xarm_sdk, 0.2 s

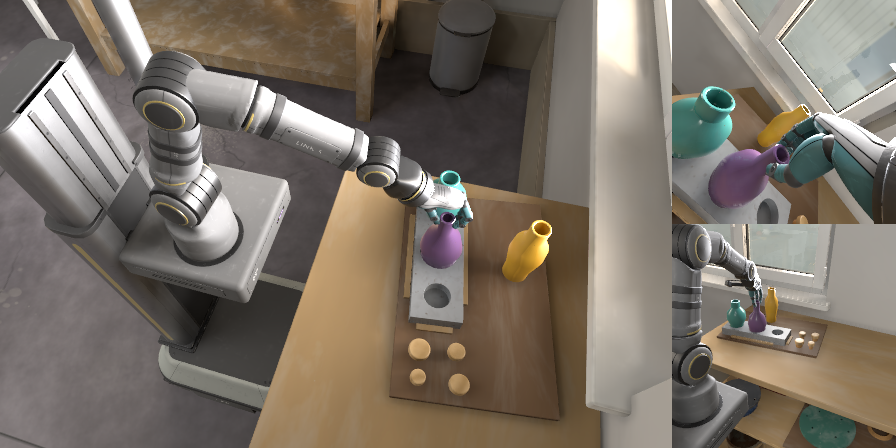R 535 88 172, 14 3 -99, 97 18 14, 20, tips 13 23 104, 17 57 105, 3 55 105. Base. Camera 498 -413 925, -18 50 -85, 96 28 -4
arm.set_servo_cartesian([534.6, 88.2, 171.9, 172.0, 0.0, 100.5])
arm.set_gripper_position(214)
arm.move_thumb(12.7, 22.8, 104.1)
arm.move_index(16.8, 56.9, 105.0)
arm.move_middle(3.1, 54.5, 105.1)
base.move(0.0, 0.0, 0.0)

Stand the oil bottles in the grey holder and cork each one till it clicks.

arm.set_servo_cartesian([537.4, 88.4, 170.6, 172.6, 0.1, 100.4])
arm.set_gripper_position(226)
arm.move_thumb(12.7, 22.0, 104.1)
arm.move_index(16.7, 57.6, 104.9)
arm.move_middle(3.1, 55.5, 105.1)
